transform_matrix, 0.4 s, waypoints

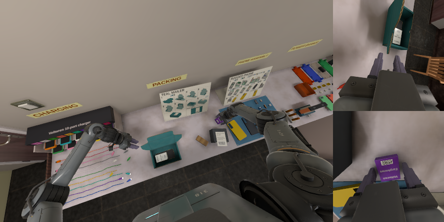R 319 -583 866, 0 0 -100, 99 12 0, 70. L 341 156 1049, -37 -48 -79, -92 6 39, 30. Base. Head -20 69. Camera 213 -19 1848, 34 -12 -93, -34 -94 0
right matrix: -0.124 0.992 0.005 0.319 0.992 0.124 0.001 -0.583 0.000 0.005 -1.000 0.866; gripper: 0.070
left matrix: 0.142 -0.917 -0.373 0.341 -0.876 0.059 -0.480 0.156 0.462 0.395 -0.794 1.049; gripper: 0.030
base: 0.000 0.000 0.000
head: -0.350 1.200

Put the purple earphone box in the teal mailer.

right matrix: -0.133 0.991 0.005 0.319 0.991 0.133 0.001 -0.583 0.000 0.005 -1.000 0.866; gripper: 0.064
